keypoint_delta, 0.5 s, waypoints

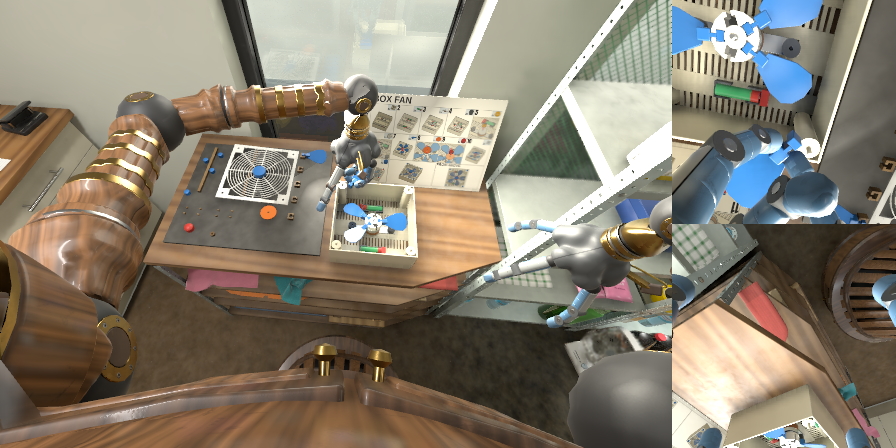R 448 608 222, -14 99 10, -98 -12 -16, 195, tips 0 -110 179, 109 0 179, 0 109 179, -109 0 179. L 52 676 539, 1 100 -3, -63 -2 -78, 106, tips 0 151 152, 16 0 182, 0 26 114, -14 0 181. Base. Head 6 60. Camera 821, 0 87 49, 100 0 0

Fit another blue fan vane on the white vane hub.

R500500500501500500501501501t500500500i500500500m500500500r500500500 L567535440557496474463502512t500500500i494499497m500500500r505500497 B500500500 E499500
